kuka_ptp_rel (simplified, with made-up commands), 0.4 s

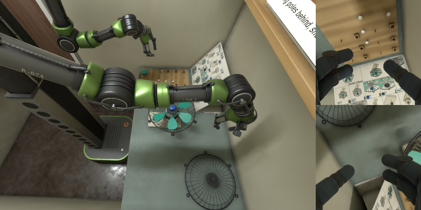R joints -2 47 49 -13 -61 -158, 785 -220 321, -5 2 -100, -95 30 5, 36, tips 0 -27 146, 12 26 147, -12 26 147. L joints 1 -15 125 -37 -75 -109, 457 294 284, 34 1 -94, 36 92 14, 40, tips 0 29 146, 12 -28 147, -12 -28 146. Torso joints 834. Base. Camera 508 -451 877, -1 51 -86, 100 3 0

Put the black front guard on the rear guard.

R: PTP_REL {A1 0.56, A2 0.10, A3 -0.41, A4 0.59, A5 0.41, A6 -0.51}
R: GRIP(35.9)
L: PTP_REL {A1 -1.25, A2 0.11, A3 0.08, A4 -0.89, A5 -0.81, A6 0.75}
L: GRIP(39.0)
SET_base({forward 1.1, left -22.1, turn_left 0.01})
